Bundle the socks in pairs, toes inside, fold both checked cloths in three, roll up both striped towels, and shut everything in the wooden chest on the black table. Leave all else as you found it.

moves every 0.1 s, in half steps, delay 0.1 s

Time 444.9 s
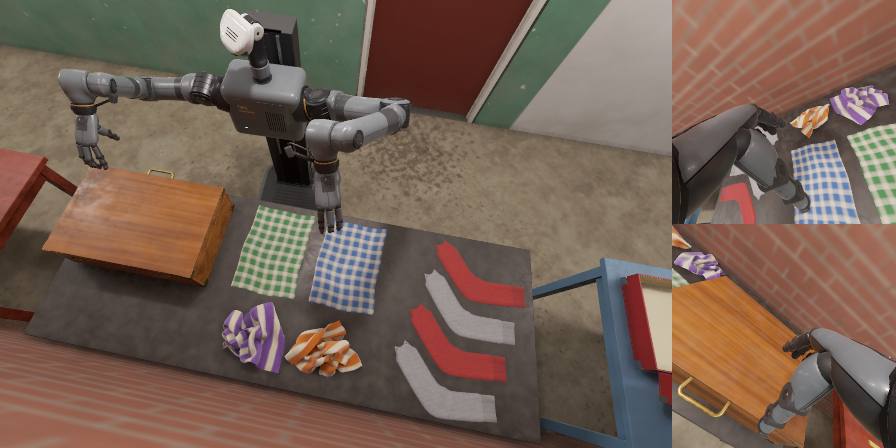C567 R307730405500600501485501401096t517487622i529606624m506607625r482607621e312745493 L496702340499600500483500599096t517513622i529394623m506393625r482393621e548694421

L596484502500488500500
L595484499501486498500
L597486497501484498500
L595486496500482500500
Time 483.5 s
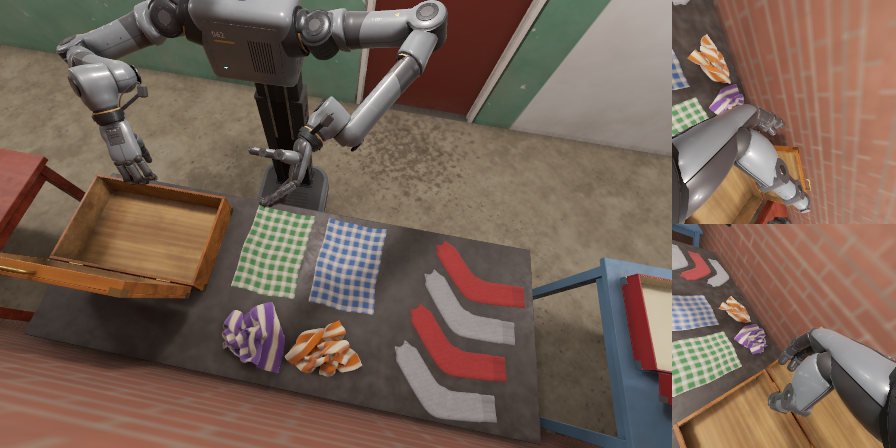C567 R373686361500600500529500404045t516516624i526577624m506578624r485577621e312672448 L457650334418466454496423564096t517513622i529394623m506393625r482393621e556635433

L553456443564446632500
L569494448568442630500e499528476
L578532457569440626500e500536477
L582568471568436623500
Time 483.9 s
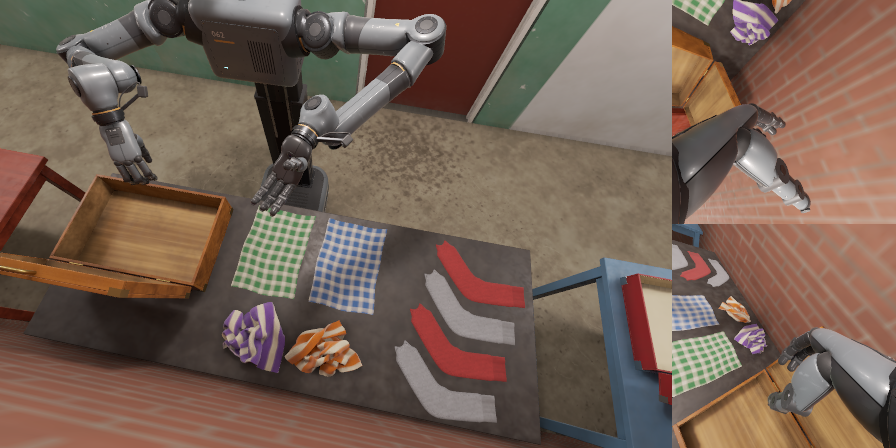C567 R373686361500600500529500404045t516516624i526577624m506578624r485577621e312671448 L473646321493454411556424534096t517513622i529394623m506393625r482393621e556641428

L577588490568432620500
L560588504561434613500e497530482
L540574511553440606500e495532483
L520558513546444600500e497534482
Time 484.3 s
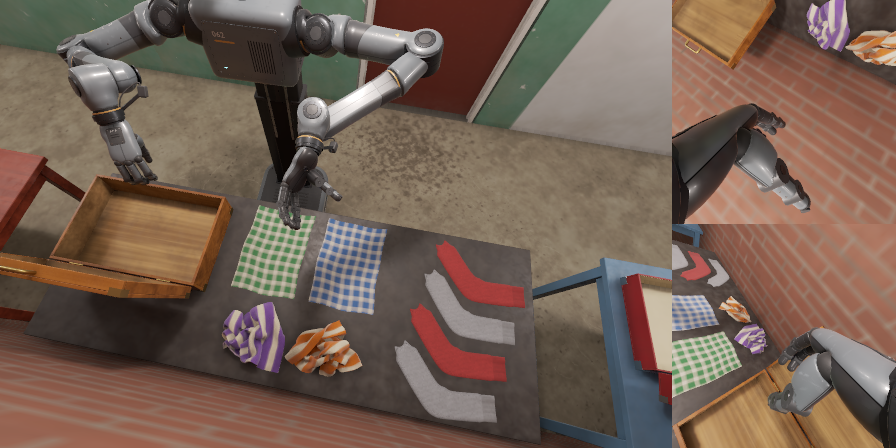C567 R374686361500600500529500404045t516516624i526577624m506578624r485577621e312672448 L488666321550518416585472545096t517513622i529394623m506393625r482393621e556647424

L506546518541446594500e495528483
L500542523540446588500e496528486
L496538525539448580500e494528488
L492532527535450571500e497528490
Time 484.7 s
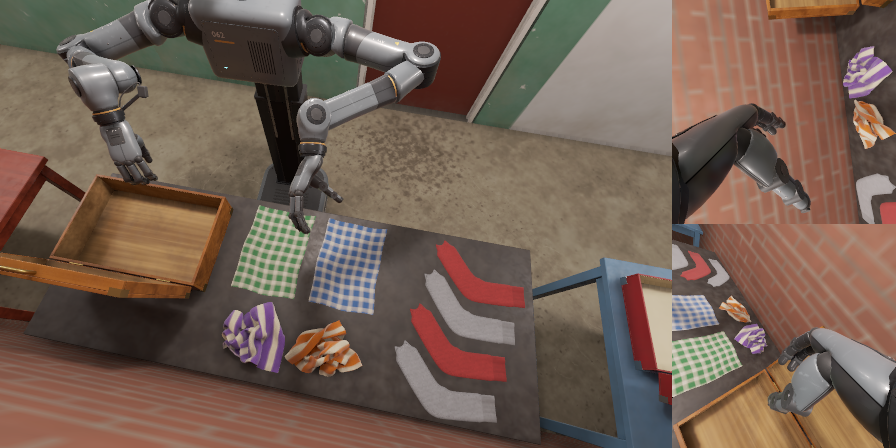C567 R374686361500600500529500404045t516516624i526577624m506578624r485577621e312672448 L489677326547573450568507573096t517513622i529394623m506393625r482393621e555653421

L488528528533454565500e498526493
L486522530530458555500
L485516529530460546500
L486512524527466540500
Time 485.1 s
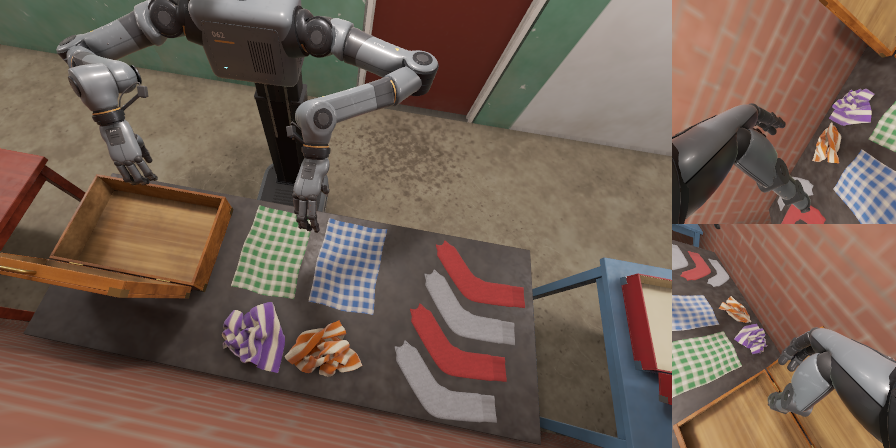C567 R374686361500600500529500404045t516516624i526577624m506578624r485577621e312671448 L485683334521596482536510593096t517513622i529394623m506393625r482393621e554658420

L488510521522472533500e498520499
L492508517519478525500
L494504513513482518500
L495502509508488512500
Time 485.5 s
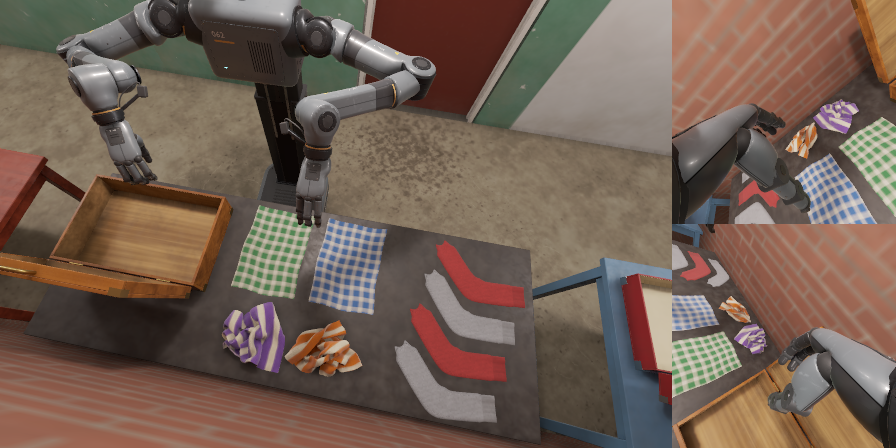C567 R374686361500600500529500404045t516516624i526577624m506578624r485577621e312671448 L482685338502600498518502598096t517513622i529394623m506393625r482393621e554661420

hold
L499500502502498501500
hold
hold
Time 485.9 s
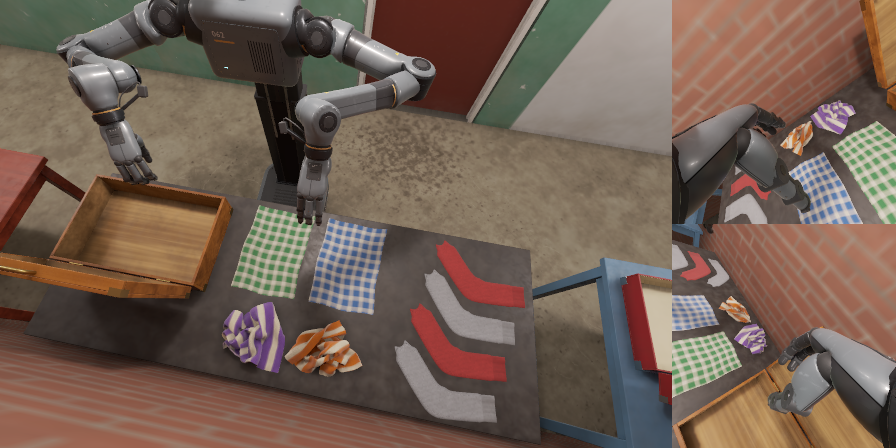C567 R373686361500600500529500404045t516516624i526577624m506578624r485577621e312671448 L482686339500600500515500599096t517513622i529394623m506393625r482393621e554661420

hold
B500500503
B500500508
B500500515
B500500523
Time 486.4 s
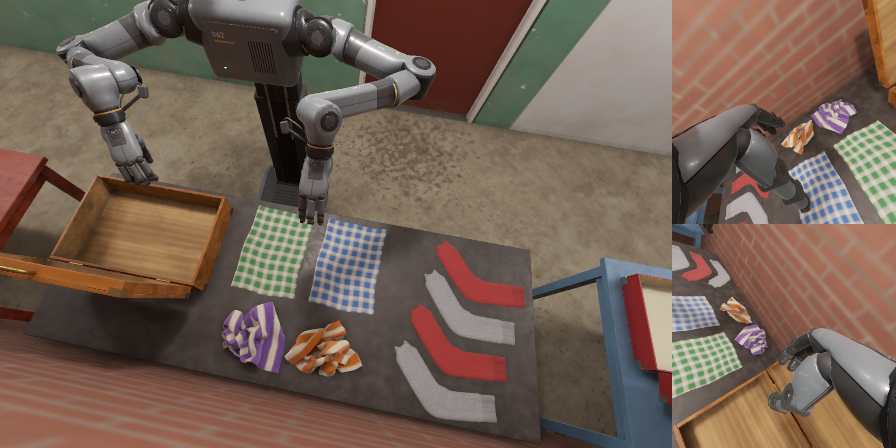C567 R376686359500600500530500405045t516516624i526577624m506578624r485577621e313671446 L484686340500600500513500599096t517513622i529394623m506393625r482393621e555661422

R503500500 L504500501 B500500530
B500500537
B500500542
R503498500 B500500547
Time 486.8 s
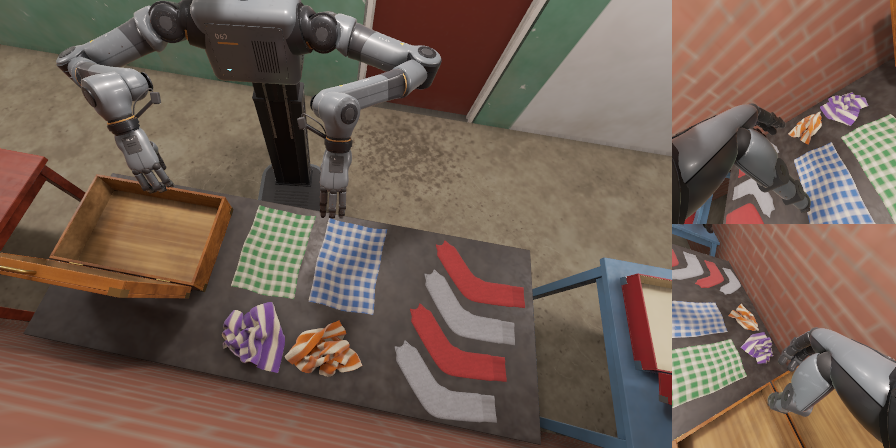C567 R389686354500600500540500408045t516516624i526577624m506578624r485577621e318672433 L499686345500600500503500600096t517513622i529394623m506393625r482393621e561661435

B500500553
B500500559
L502500501 B500500563
L503500502 B500500568
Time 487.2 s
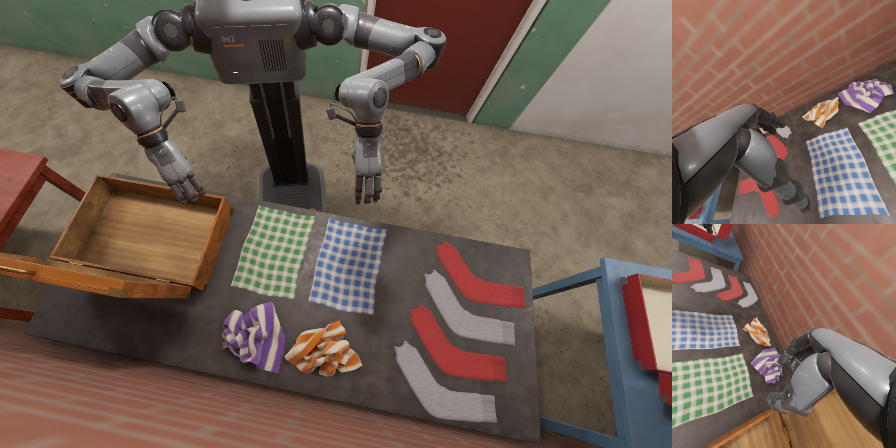C567 R412686347500600501555500417045t516516624i526577624m506578624r485577621e328671413 L521686358500600500486500599096t517513622i529394623m506393625r482393621e567661457

R502500501 B500500572
B500500577
B500500579
B500500582
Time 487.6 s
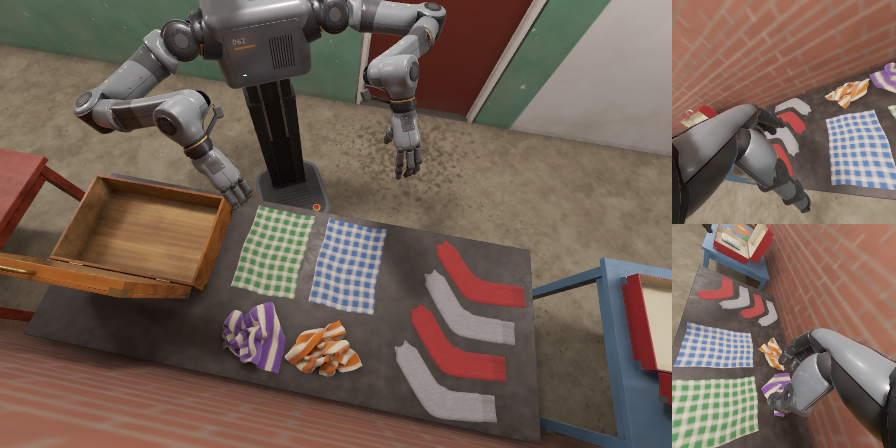C567 R443686345500600501572500431045t516516624i526577624m506578624r485577621e346672390 L547686380500600500464500593096t517513622i529394623m506393625r482393621e569661486

B500500583
B500500585
L500498503 B500500586
B500500587
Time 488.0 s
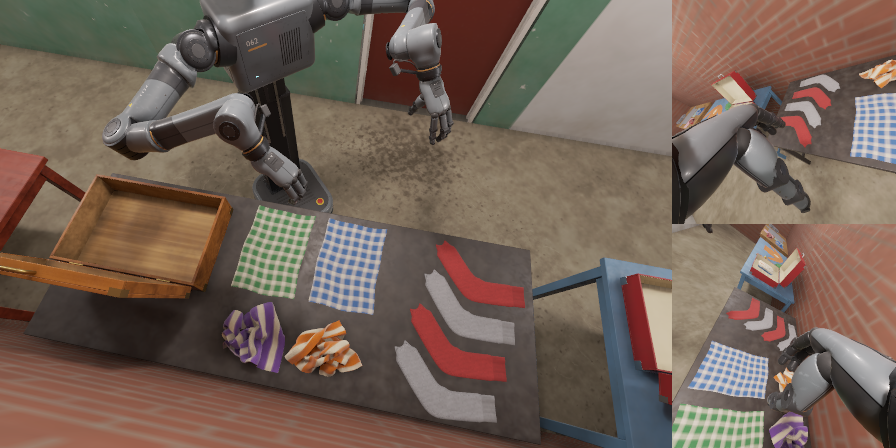C567 R477686350500600501587500451045t516516624i526577624m506578624r485577621e372672370 L569686410500600500442500581096t517513622i529394623m506393625r482393621e564661519

R500498503 B500500586
B500500585
B500500584
B500500582
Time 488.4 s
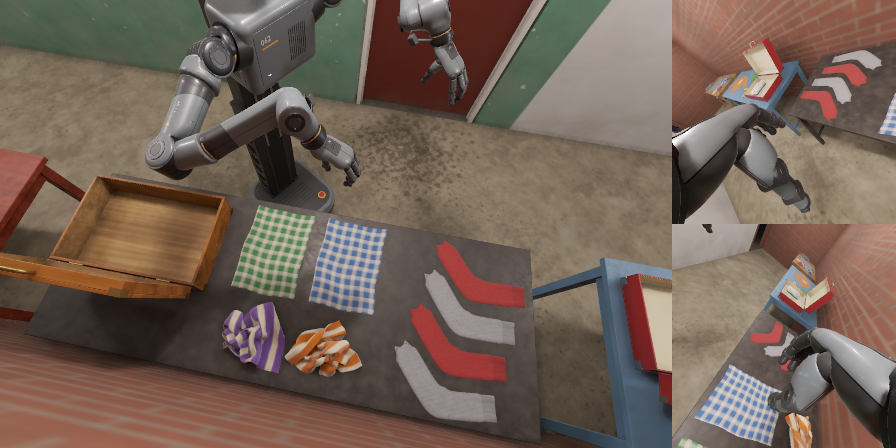C567 R509686364500600500597501475045t516516624i526577624m506578624r485577621e402672357 L583685446500600500423500564096t517513622i529394623m506393625r482393621e551661550

R498500499 B500500580
B500500578
L500500500 B500500573
B500500569
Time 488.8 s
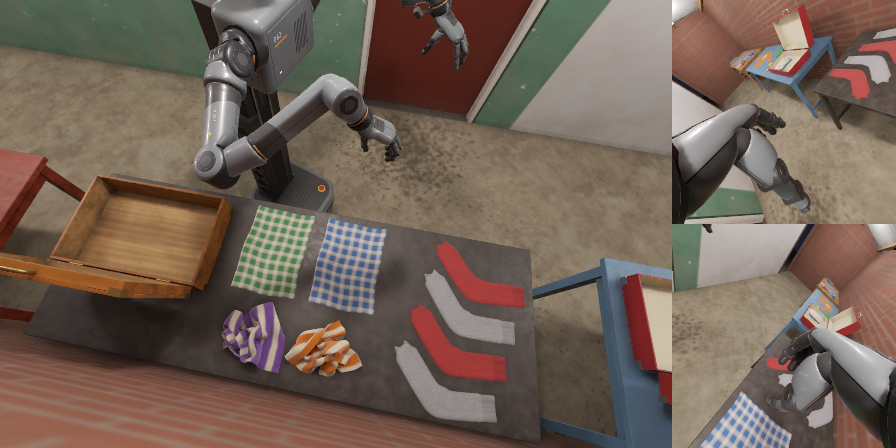C567 R534686384499600500600501497045t516516624i526577624m506578624r485577621e432672352 L588686480500600500411500545096t517513622i529394623m506393625r482393621e532661574

B500500565
B500500561
B500500555
R498500499 L498500499 B500500549
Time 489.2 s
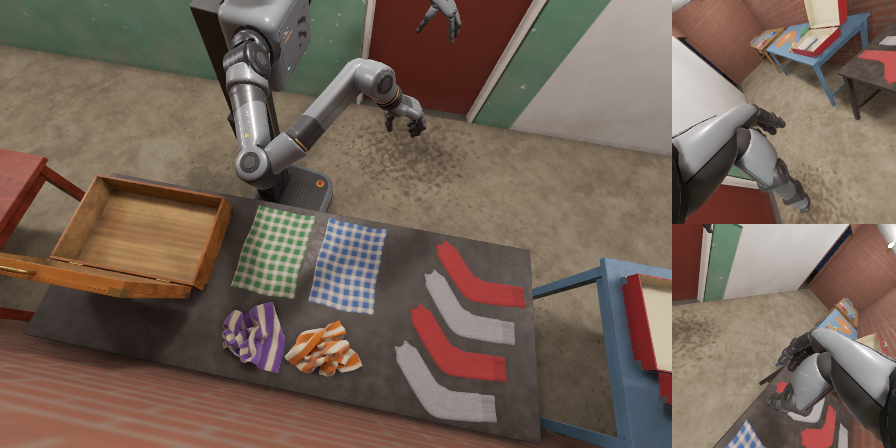C567 R550686403499600500599500516045t516516624i526577624m506578624r485577621e456672354 L586686508500600500404500528096t517513622i529394623m506393625r482393621e514661590

B500500543
B500500537
L500498497 B500500530
B500500524
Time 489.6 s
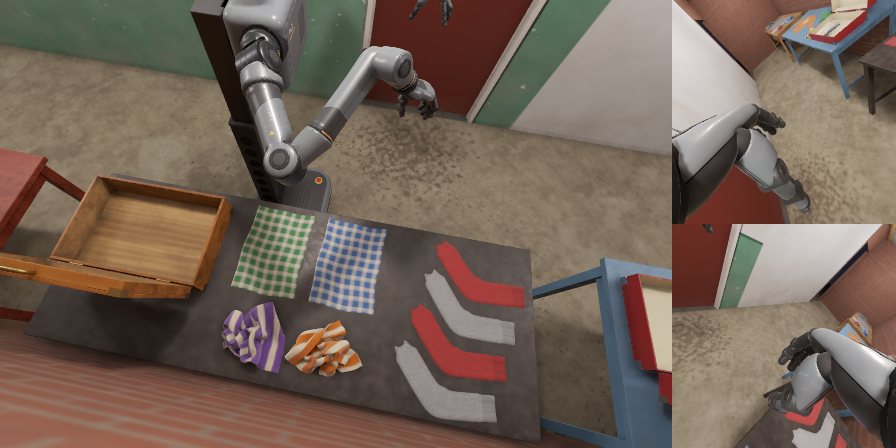C567 R559686416499600500596501527045t516516624i526577624m506578624r485577621e470672356 L582686524500600500401500517096t517513622i529394623m506393625r482393621e502661597

R497500498 L500500497 B500500517
R498500496 L500500497 B500500510
hold
hold
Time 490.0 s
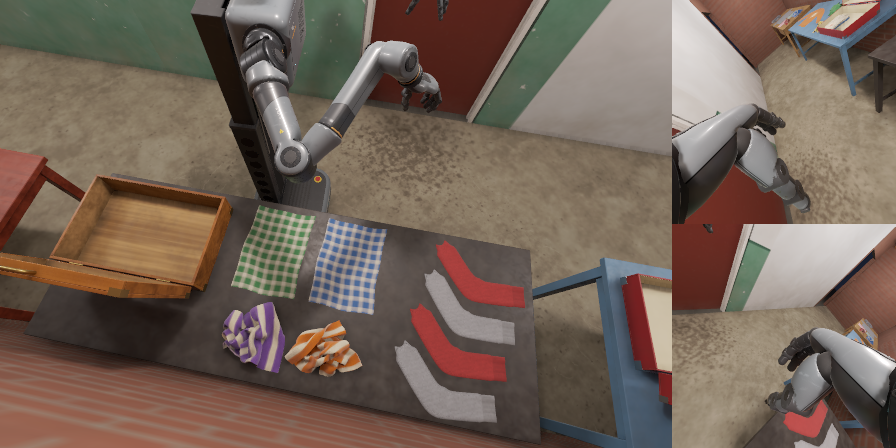C567 R561686420500600500595500530045t516516624i526577624m506578624r485577621e474671357 L580686529500600500401500513096t517513622i529394623m506393625r482393621e498661599

hold
hold
hold
hold
B502500500
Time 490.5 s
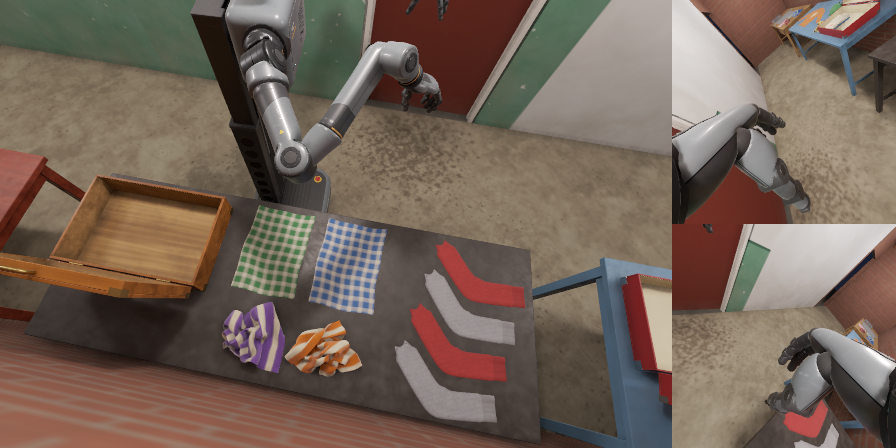C567 R561686420500600500595500530045t516516624i526577624m506578624r485577621e474671357 L580686529500600500401500513096t517513622i529394623m506393625r482393621e498661599

B506500500
B512500500
B519500500
B525500500
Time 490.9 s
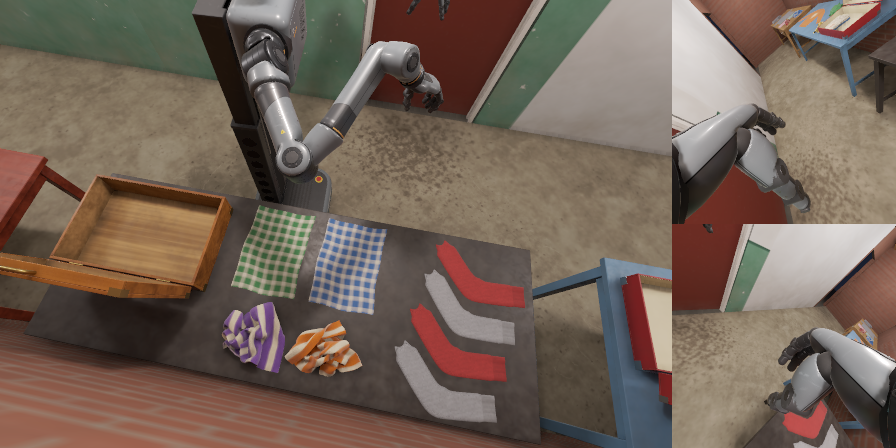C567 R563685420500600500595500530045t516516624i526577624m506578624r485577621e479671357 L583685528500600500401501513096t517513622i529394623m506393625r482393621e503661599

B531500501
B537500501
B542500500
B547500500
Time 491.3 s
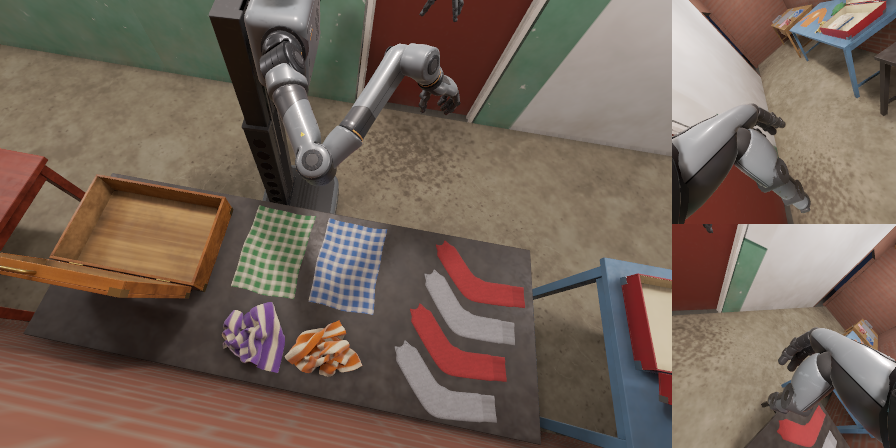C567 R578686418500600500595500530045t516516624i526577624m506578624r485577621e494671355 L598685527500600500401500513096t517513622i529394623m506393625r482393621e518661597

B552500500
B556500500
B560500500
B563500500
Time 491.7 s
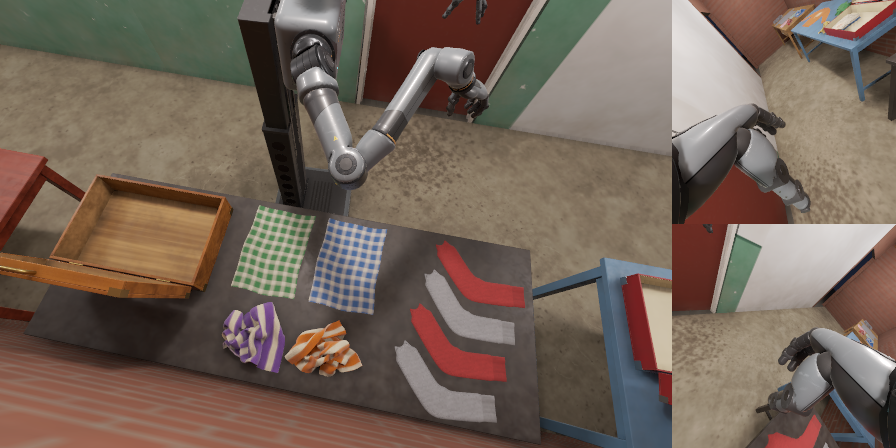C567 R601685415500600500595500530045t516516624i526577624m506578624r485577621e518671352 L620685524500600500401500513096t517513622i529394623m506393625r482393621e541661594

B566500500
B568500500
B569500500
B571500500
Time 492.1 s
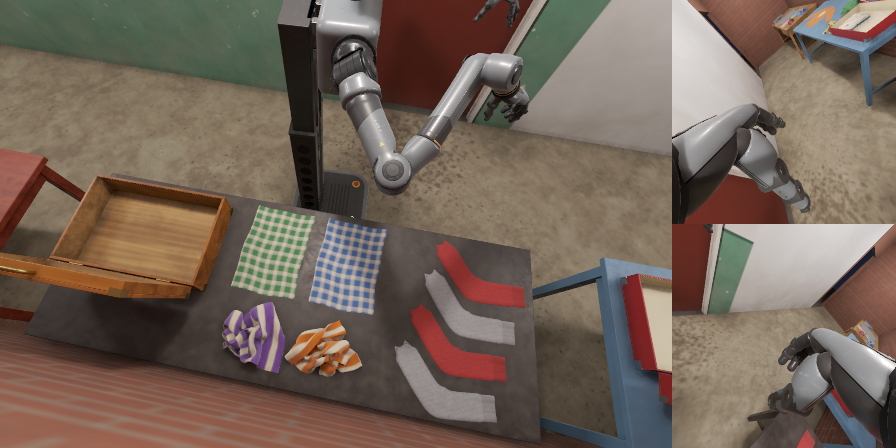C567 R629686411500600500595500530045t516516624i526577624m506578624r485577621e547671348 L649685520500600500401500513096t517513622i529394623m506393625r482393621e570661590

B571500500
B571500500
B571500500
B570500500
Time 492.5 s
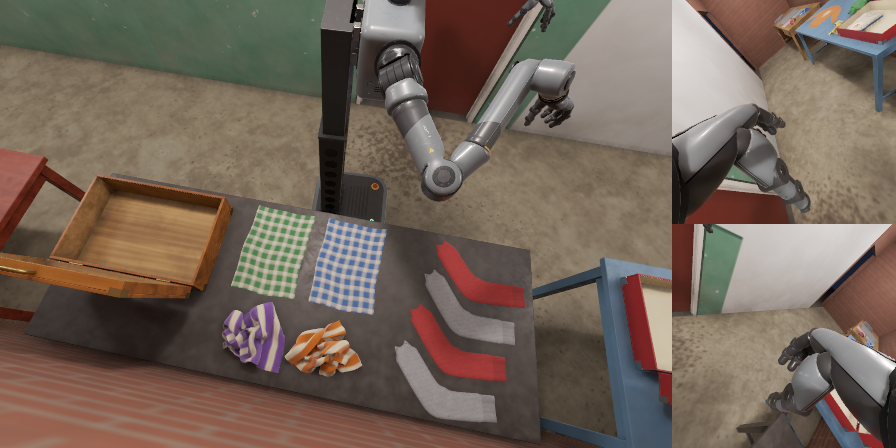C567 R660686407500600500595500530045t516516624i526577624m506578624r485577621e577671344 L679686516500600500401500513096t517513622i529394623m506393625r482393621e600661586

B567500500
B565500500
B563500500
B559500500
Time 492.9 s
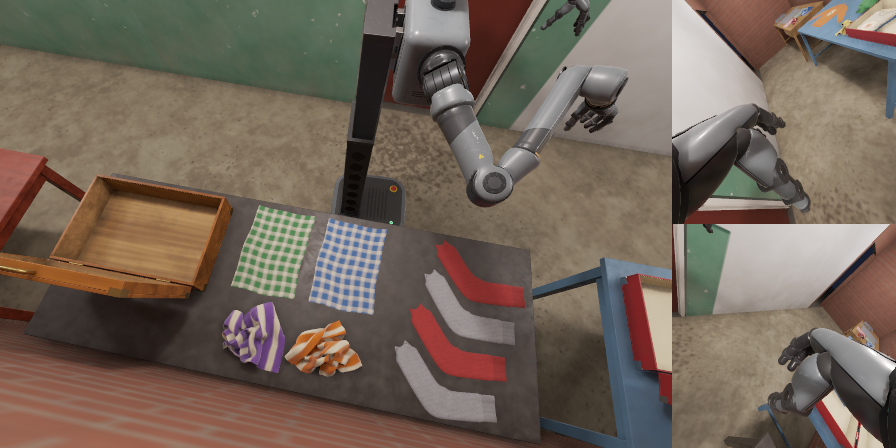C567 R689686403499600500595500530045t516516624i526577624m506578624r485577621e605671340 L708686512500600500401500513096t517513622i529394623m506393625r482393621e629661582

B555500501
B550500501
B546500500
B541500500
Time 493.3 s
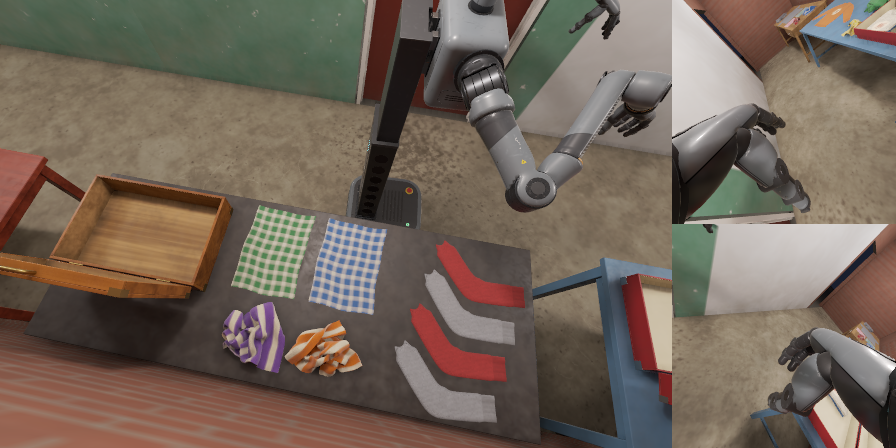C567 R712686400499600500595501531045t516516624i526577624m506578624r485577621e627671337 L731686509500600500401500513096t517513622i529394623m506393625r482393621e650661579

B536500500
B530500500
B524500500
B518500500
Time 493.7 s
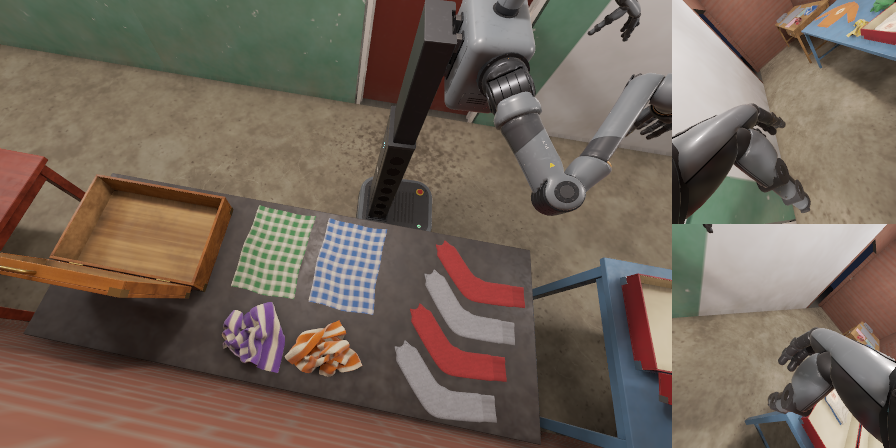C567 R727686398499600500595501531045t516516624i526577624m506578624r485577621e641671335 L746686507500600500401500513096t517513622i529394623m506393625r482393621e664661577

B511500500
B505500500
B502500497
B501500492
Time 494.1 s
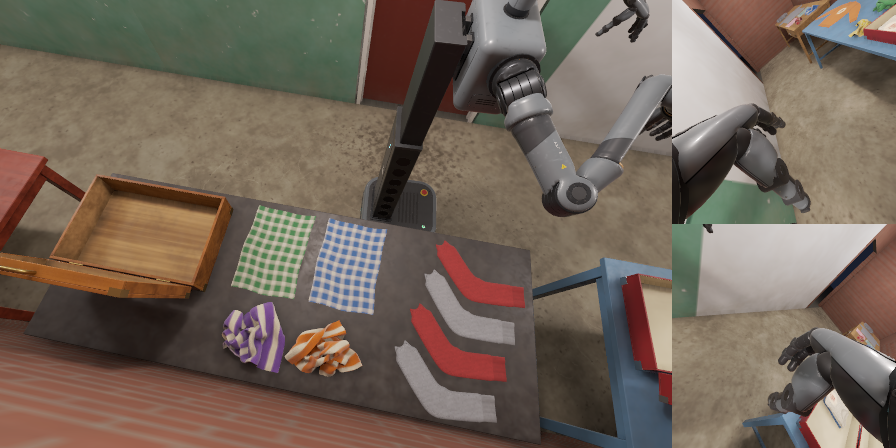C567 R731686398499600500595501531045t516516624i526577624m506578624r485577621e644671335 L750686506500600500401500513096t517513622i529394623m506393625r482393621e667661577

B502500484
B504500477
B505500470
R501502496 L504502495 B506500465
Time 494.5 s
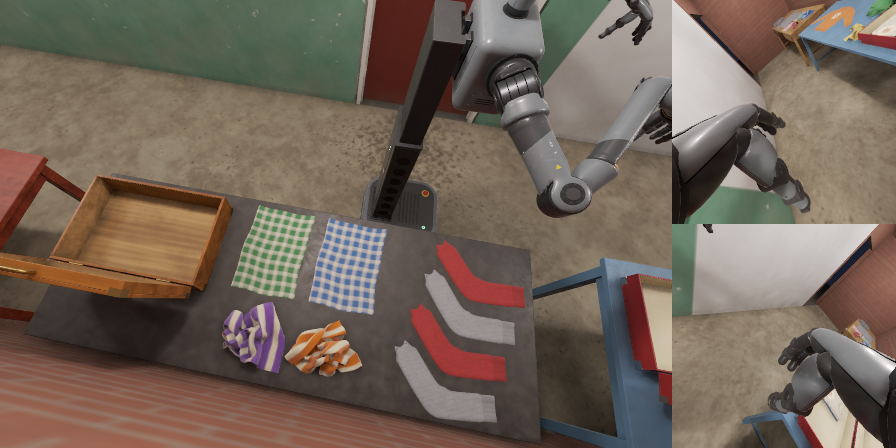C567 R728685392500600500597500526045t516516624i526577624m506578624r485577621e637671333 L753685499500600500402500518096t517513622i529394623m506393625r482393621e676661573

B507500459
B508500453
R498500499 L498498499 B509500446
B510500442
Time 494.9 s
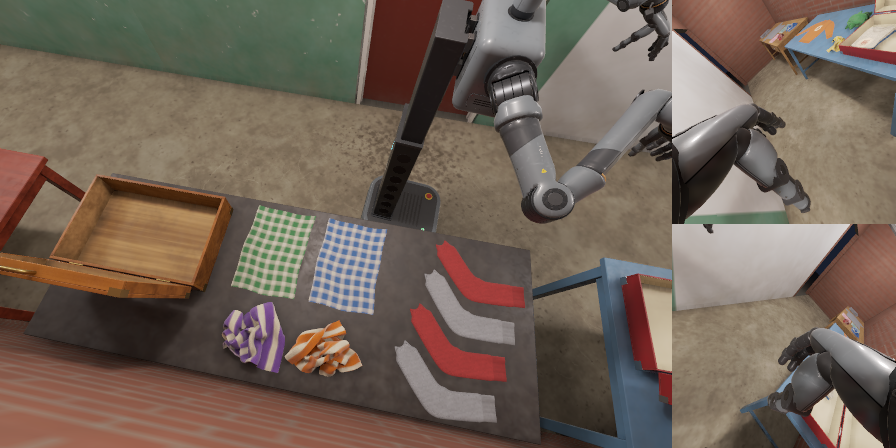C567 R721686376500600500599500513045t516516624i526577624m506578624r485577621e623671329 L760686479500600500405500530096t517513622i529394623m506393625r482393621e694661561

B511499437
B512499432
R498500499 B512499427
B513499424
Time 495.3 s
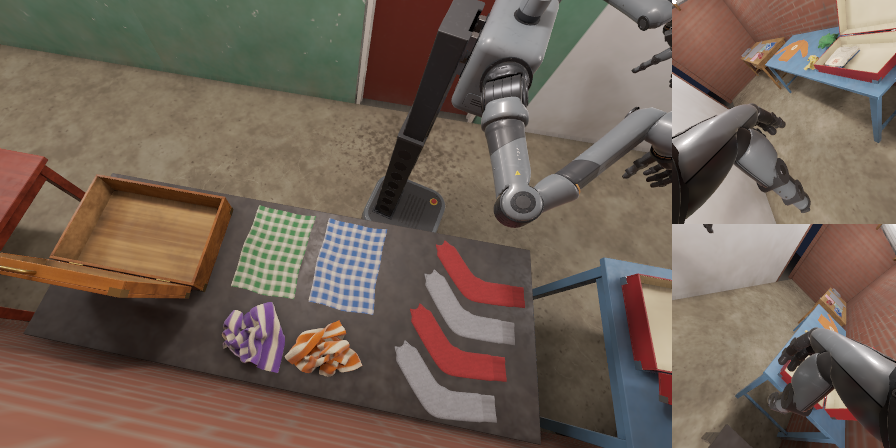C567 R708686354500600500600500494045t516516624i526577624m506578624r485577621e601671327 L766686449500600500412500548096t517513622i529394623m506393625r482393621e717661541

L497498498 B514499421
B514499419
B514499416
R498500499 B515499414
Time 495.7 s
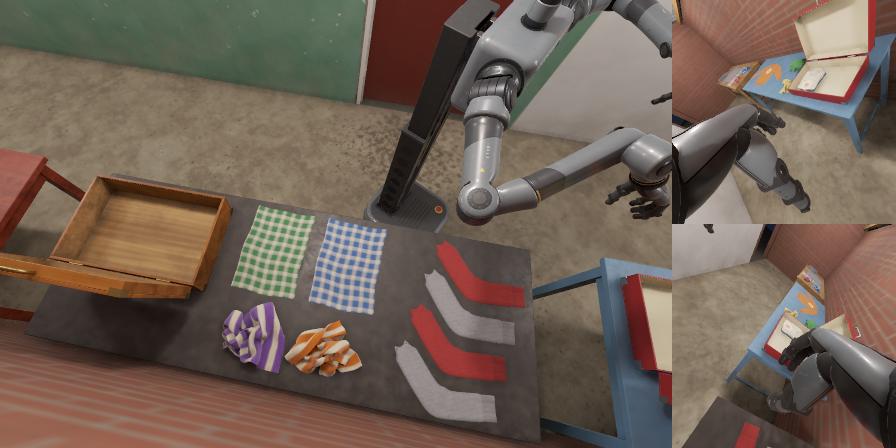C567 R686686332500600500596500471045t516516624i526577624m506578624r485577621e575671331 L764685410500600500426500567096t517513622i529394623m506393625r482393621e740661511

B515499414
B515499414
B515499412
B515499414
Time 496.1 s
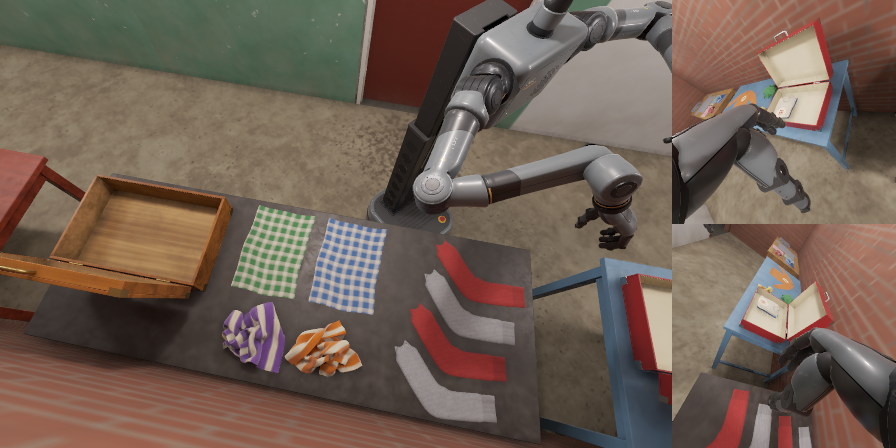C567 R657686314500600501585500447045t516516624i526577624m506578624r485577621e550671342 L753686370500600500445500584096t517513622i529394623m506393625r482393621e754661474

B514499415
B514499417
B514498418
B514499422
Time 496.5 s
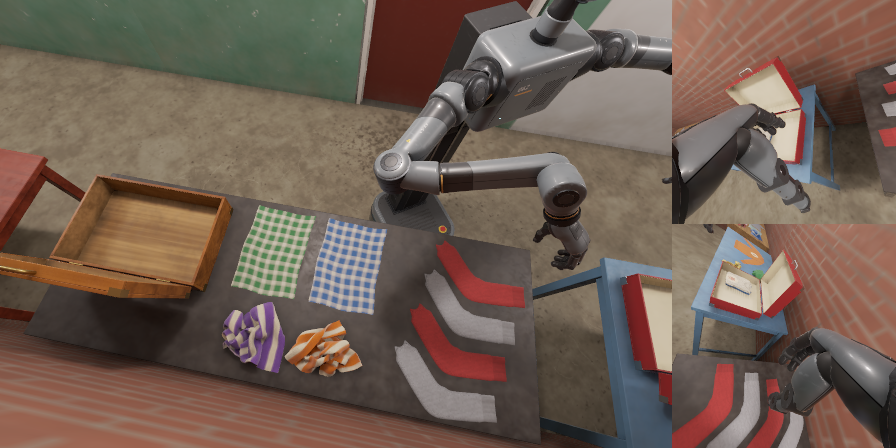C567 R625686305500600501569500428045t516516624i526577624m506578624r485577621e529671358 L732686335500600500468500595096t517513622i529394623m506393625r482393621e759661435

B513499426
B512499430
R502498501 B511499434
B511499439
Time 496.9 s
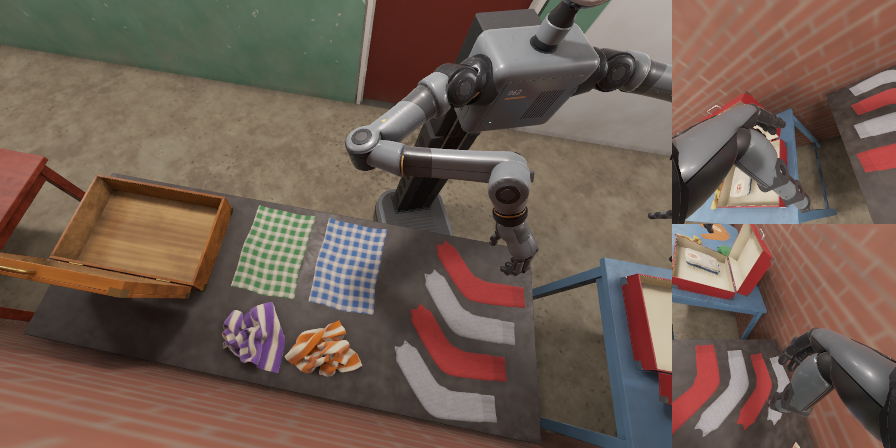C567 R596686303500600501552500414045t516516624i526577624m506578624r485577621e514671376 L707686309500600500489500599096t517513622i529394623m506393625r482393621e756661402

B510499444
R502500501 L502500501 B509499450
B508499456
B507499462
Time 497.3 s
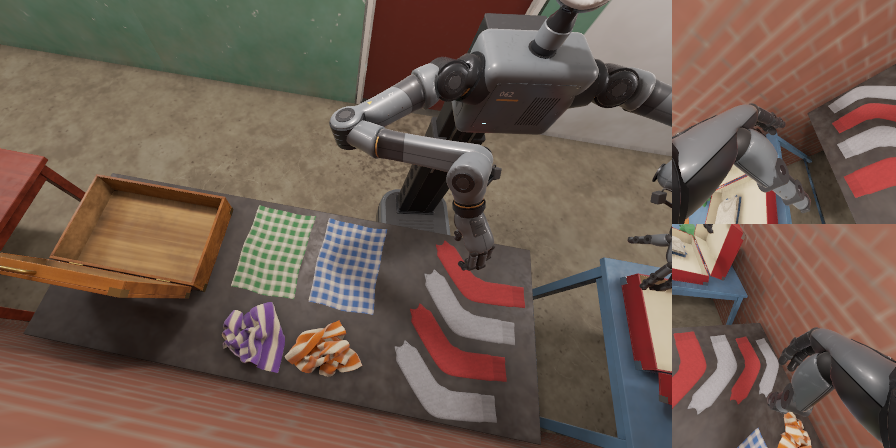C567 R575686306500600501537500407045t516516624i526577624m506578624r485577621e506671390 L685686294500600500506500600096t517513622i529394623m506393625r482393621e749661379

L503500502 B505499468
B504499474
B503499481
R503498500 L502498501 B502499488
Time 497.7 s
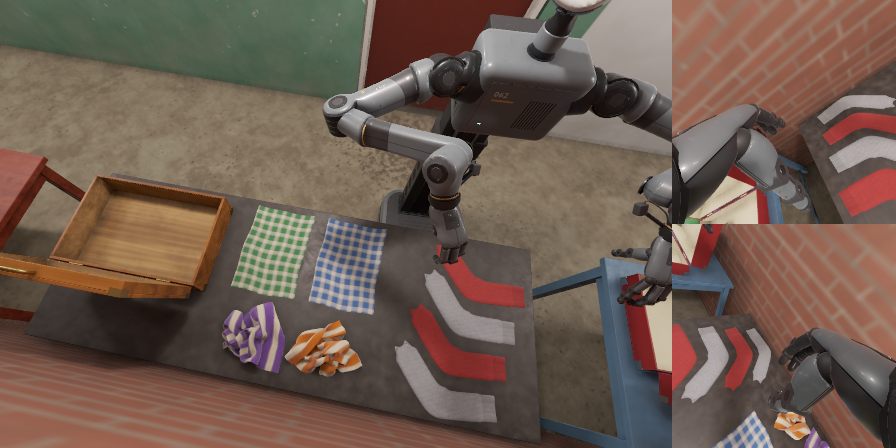C567 R564686310500600500529500404045t516516624i526577624m506578624r485577621e503671398 L672686288500600500515500599096t517513622i529394623m506393625r482393621e744661368

R504500498 L503498500 B501499495
hold
hold
L502500501
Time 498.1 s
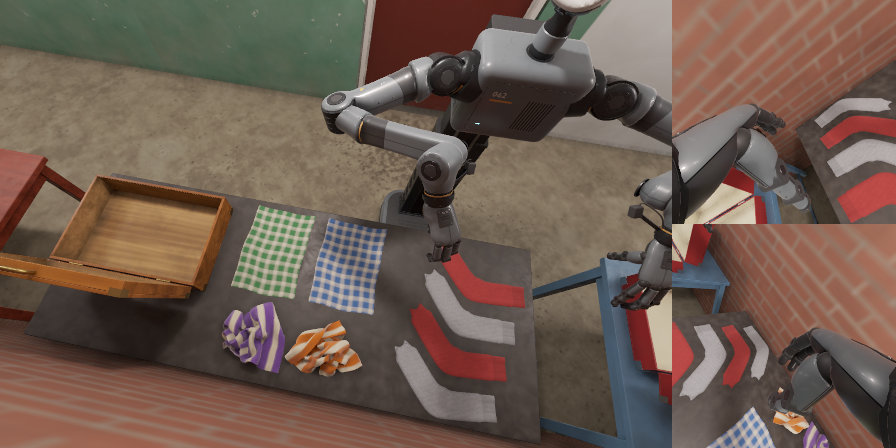C567 R562686310500600501527500404045t516516624i526577624m506578624r485577621e503672399 L670685287500600500516500599096t517513622i529394623m506393625r482393621e744661367

hold
hold
hold
hold
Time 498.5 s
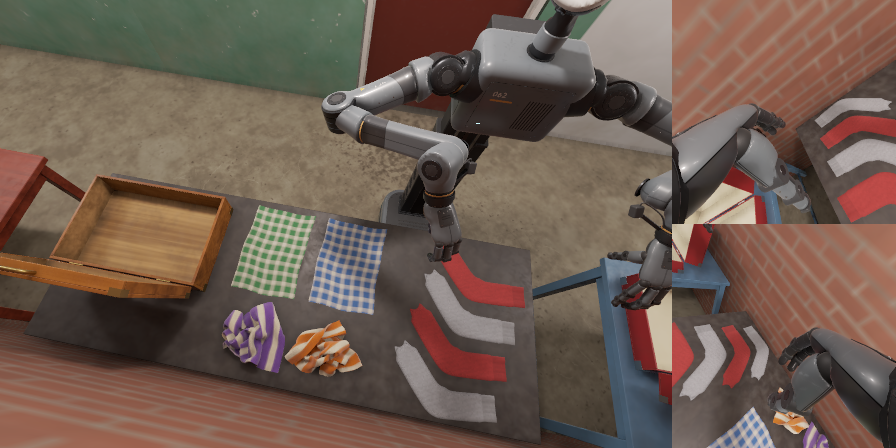C567 R562686310500600500527500404045t516516624i526577624m506578624r485577621e503672399 L670685287500600500516500599096t517513622i529394623m506393625r482393621e744661367

B500500500
R500504500 L500504500
R500512500e500512500 L500512500e500512500
R500524500e500524500 L500522500e500524500
R500534500e500534500 L500532500e500534500
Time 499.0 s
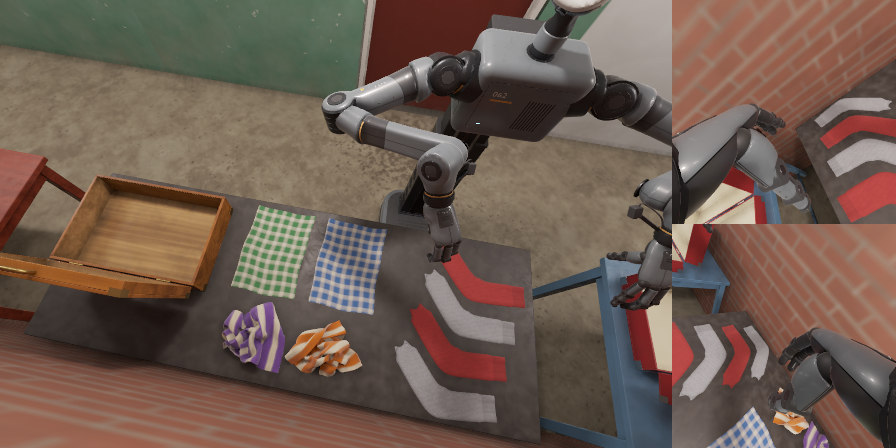C567 R563688310500600500527500404045t516516624i526577624m506578624r485577621e503674399 L670687287500600500516500599096t517513622i529394623m506393625r482393621e744664367

R500540500e499540502 L500542500e502538501
R500550500e500546503 L500552500e502546501
R500548500e500544503 L500548500e502546501
R500542500e500540500 L500542500e500540500
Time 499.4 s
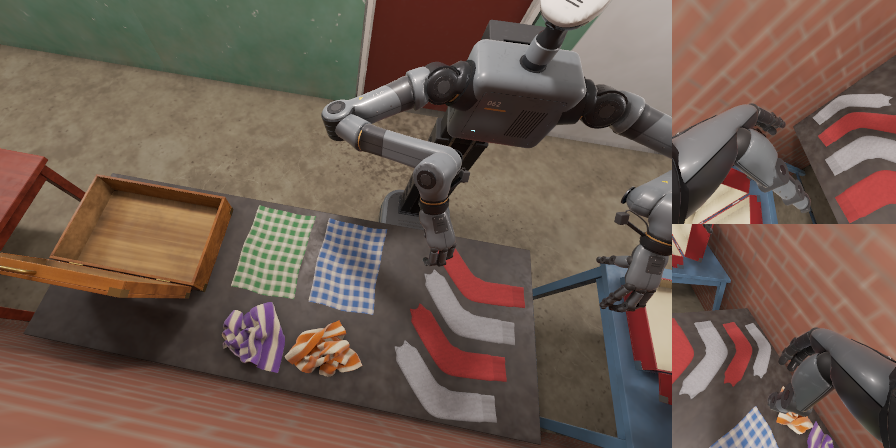C567 R562697310500600501527500404045t516516624i526577624m506578624r485577621e503683399 L670697287500600500516500599096t517513622i529394623m506393625r482393621e744673367

R499544502e500542500 L499544502e500542500
R499544502e500544500 L500542500e500544500
R500542500e500544500 L500542500e500544500
R500540500e501542498 L500540500e500542500
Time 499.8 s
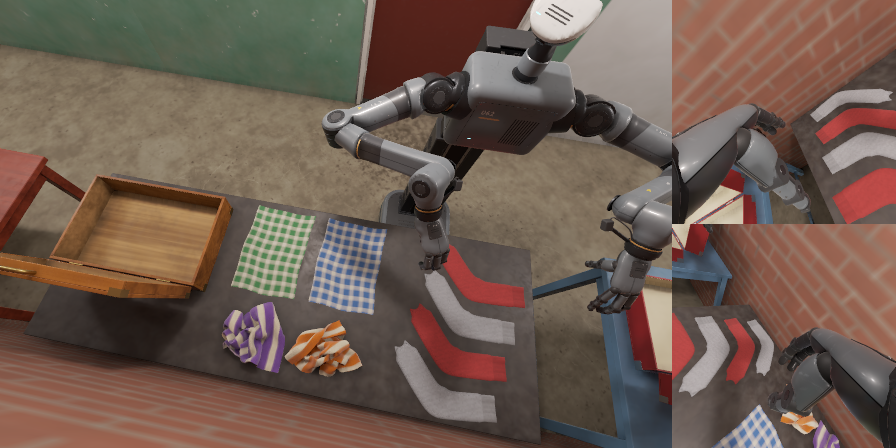C567 R562707310500600500527500404045t516516624i526577624m506578624r485577621e503693399 L670706287500600500516500599096t517513622i529394623m506393625r482393621e744682367

R500536500e501540498 L500538500e500540500
R502536501e500538500 L502536501e500538500
R502536501e500536500 L502536501e500538500
R500538500e500536500 L499538502e500536500
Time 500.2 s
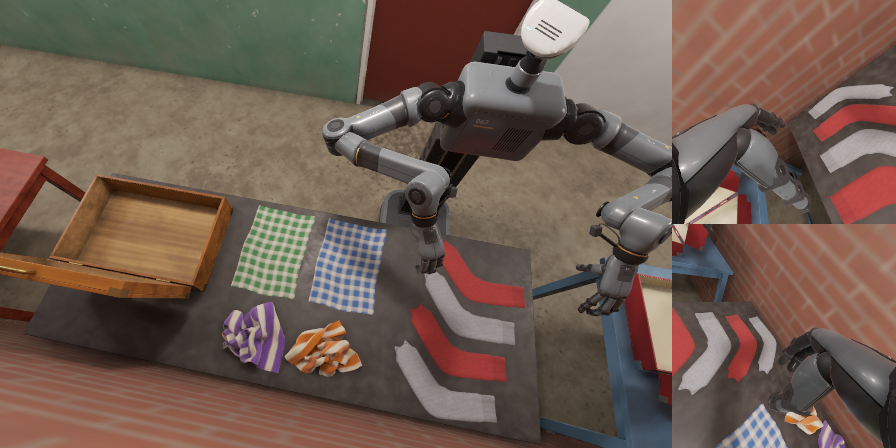C567 R563715310500600500527500404045t516516624i526577624m506578624r485577621e503701399 L671715287500600500516500599096t517513622i529394623m506393625r482393621e744691367

R500536500e500536500 L500536500e500534500
R500536500e500536500 L500536500e500536500
R500534500e500536500 L500534500e500536500
R500534500e500534500 L500532500e500534500
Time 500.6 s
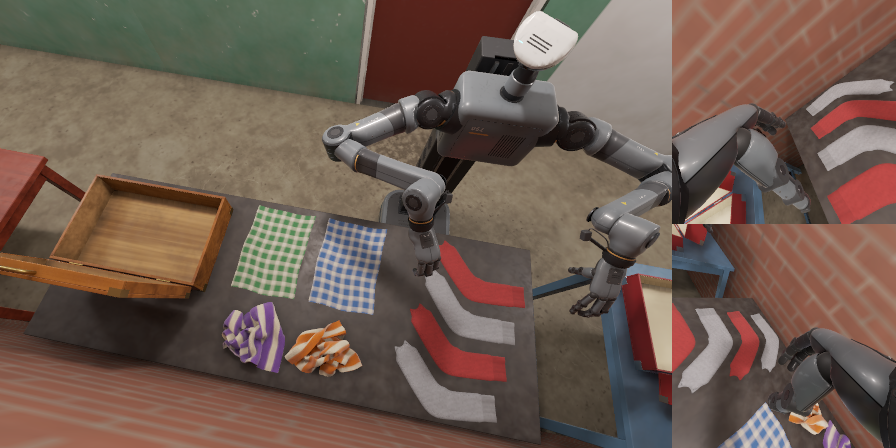C567 R563723310500600500527500404045t516516624i526577624m506578624r485577621e503709399 L670723287500600500516500599096t517513622i529394623m506393625r482393621e744698367

R500534500e500534500 L500534500e500534500
R500534500e500534500 L500534500e500534500
R500534500e500534500 L500534500e500534500
R500532500e500534500 L500532500e500534500
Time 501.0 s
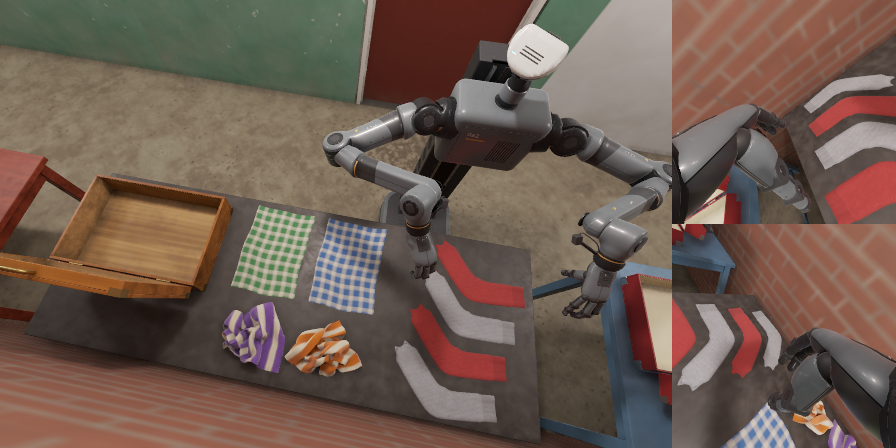C567 R563730310500600500527500404045t516516624i526577624m506578624r485577621e503716399 L670730287500600500516500599096t517513622i529394623m506393625r482393621e744705367

R499532502e500532500 L500532500e500534500
R499534502e499534502 L500534500e500534500
R500534500e498536499 L499534502e500536500
R500526500e499536494 L499528502e500536497
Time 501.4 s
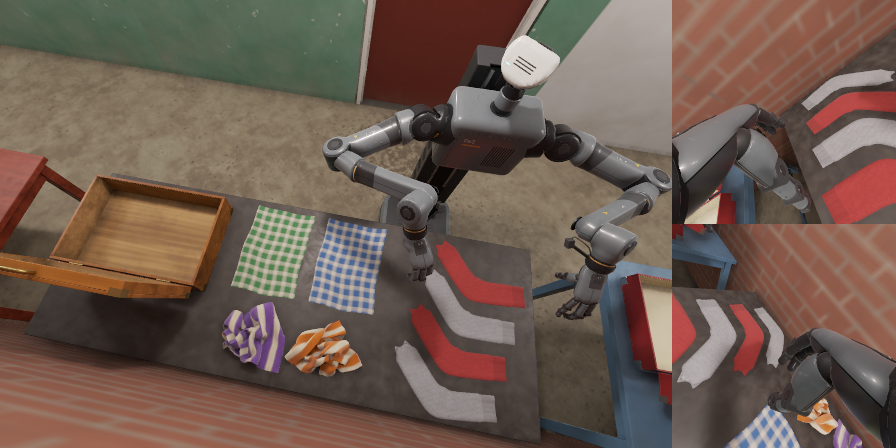C567 R562738310500600500527500404045t516516624i526577624m506578624r485577621e503724399 L670737287500600500516500599096t517513622i529394623m506393625r482393621e744713367

R500516500e501524496 L500516500e500524497
hold
hold
hold
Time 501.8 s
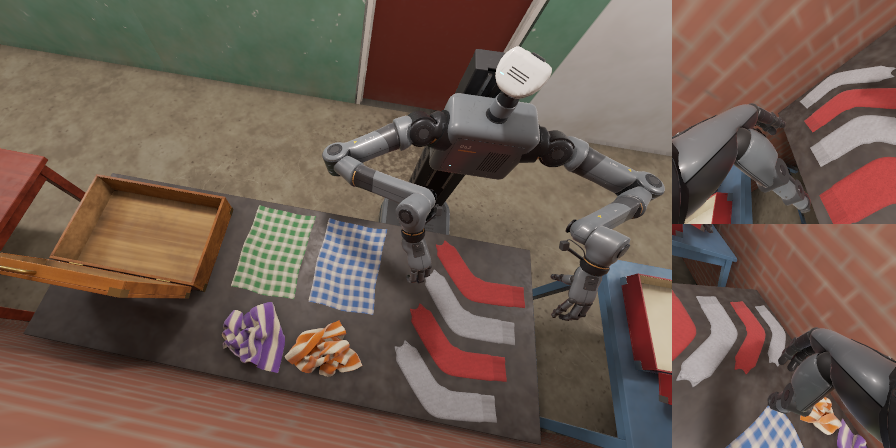C567 R562740310500600500527500404045t516516624i526577624m506578624r485577621e503727399 L670740287500600500516500599096t517513622i529394623m506393625r482393621e744716367

hold
hold
R507516491500498500500t500502500i500498500m500497500r500498500 L492518484t500497501i500503501m500503500r500503500
R515532481500496500500t501506499m500499500 L486532469t500492502i499508501m500509500r501509500
